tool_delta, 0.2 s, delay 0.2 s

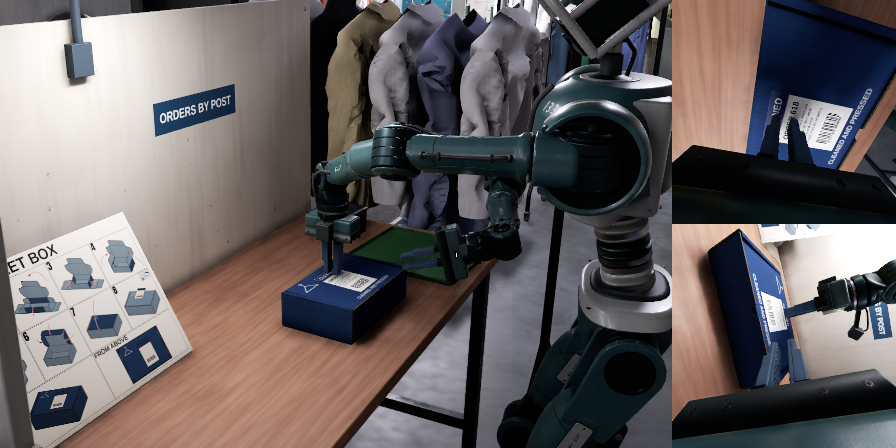R 156 620 1499, -95 27 13, -25 -96 14, 12. L -3 642 1512, 1 100 0, 87 0 -49, 12. Base. Camera 738, 0 34 94, 100 -1 0

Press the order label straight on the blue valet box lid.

R428522452500500500500 L499536509500500500500 B500500500
